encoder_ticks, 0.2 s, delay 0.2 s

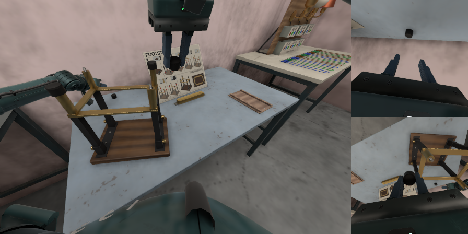R joints 122 7 -82 78 111 -96 -134, 427 58 345, 20 14 -97, -51 86 2, 30. L joints 89 69 -96 79 55 -33 -135, 649 512 129, 82 18 -54, -22 98 0, 51. Torso joints 226. Base. Head 8 42. Camera 112 11 441, 74 10 -67, 14 -99 0
3440,2126,1120,2935,3306,951,520,30,3064,2829,951,2951,2668,1667,511,51,226,0,0,2048,2138,2525

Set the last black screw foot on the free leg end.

3440,2126,1120,2936,3306,951,520,0,2942,2687,953,2747,2569,1796,611,51,226,0,0,2048,2138,2525
